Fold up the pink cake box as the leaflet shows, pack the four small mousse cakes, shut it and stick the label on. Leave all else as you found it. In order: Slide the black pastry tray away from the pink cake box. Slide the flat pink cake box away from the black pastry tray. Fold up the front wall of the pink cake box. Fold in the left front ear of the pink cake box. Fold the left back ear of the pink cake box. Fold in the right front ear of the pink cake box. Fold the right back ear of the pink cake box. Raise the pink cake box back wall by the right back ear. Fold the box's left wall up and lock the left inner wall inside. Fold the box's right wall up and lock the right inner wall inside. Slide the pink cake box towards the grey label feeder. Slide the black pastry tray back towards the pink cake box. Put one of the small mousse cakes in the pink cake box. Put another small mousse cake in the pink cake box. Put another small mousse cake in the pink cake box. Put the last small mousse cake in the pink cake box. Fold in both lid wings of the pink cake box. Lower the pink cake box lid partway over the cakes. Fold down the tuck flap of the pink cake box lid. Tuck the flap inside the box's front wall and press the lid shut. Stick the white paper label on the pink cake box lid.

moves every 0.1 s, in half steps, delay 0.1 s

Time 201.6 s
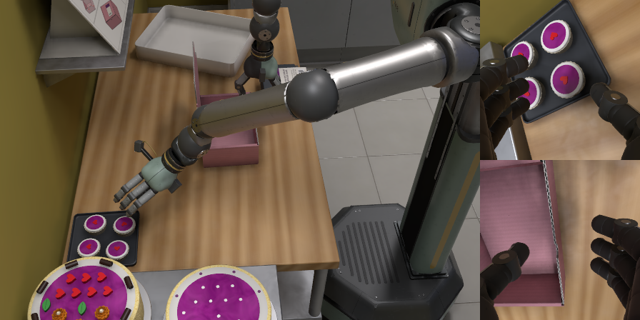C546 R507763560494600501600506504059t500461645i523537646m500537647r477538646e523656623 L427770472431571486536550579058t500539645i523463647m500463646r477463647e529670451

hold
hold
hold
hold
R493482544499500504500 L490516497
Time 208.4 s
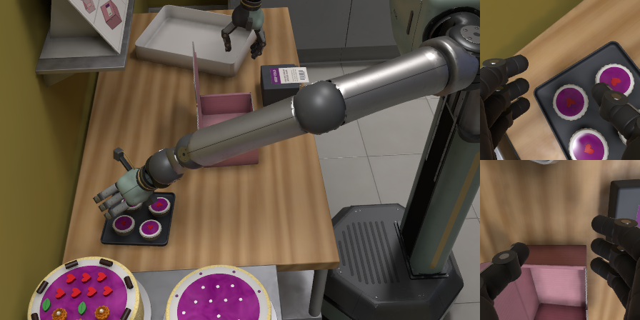C546 R496754603483599499598517503059t500461645i523537646m500537647r477538646e546654661 L418766469438574525559524577059t500540645i523463647m500463646r477463647e531674446

R503534500e497538498 L503532500e497544508
R504532501e498536496 L503530500e497542508
R503520500e501528498 L503518500e498532503
Le499516502
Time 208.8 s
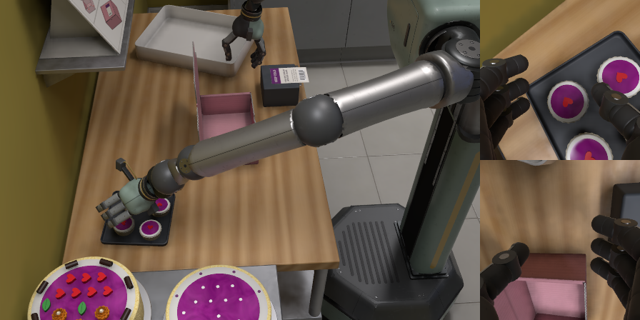C546 R497761603483599499598517503059t500461645i523537646m500537647r477538646e546662661 L417774469437574525559524577059t500540645i523463647m500463646r477463647e531682447

hold
hold
L504502501
hold
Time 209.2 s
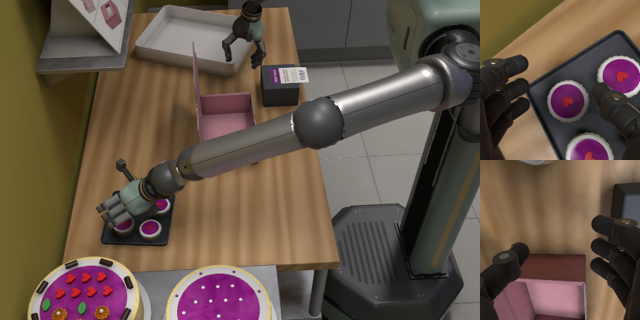C546 R497761603483599499598517503059t500461645i523537646m500537647r477538646e546664661 L417774469437574525559524577059t500540645i523463647m500463646r477463647e532683446

L502512501498508499500
L502534501498520499500
L504546501500520500500
L504540501500512500500
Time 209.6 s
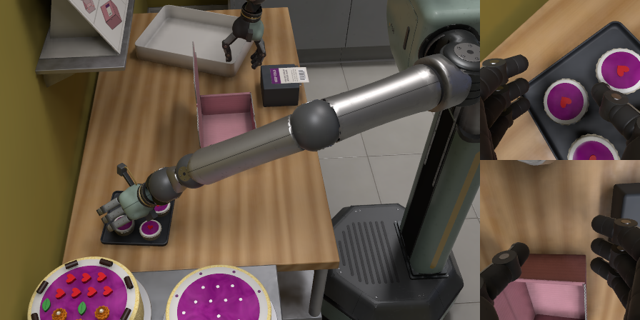C546 R497762603483599499598517503059t500461645i523537646m500537647r477538646e546664661 L417779469440575530566524571059t500540645i523463647m500463646r477463647e531687448

L503530500
L504526501
L504520501
L503510500
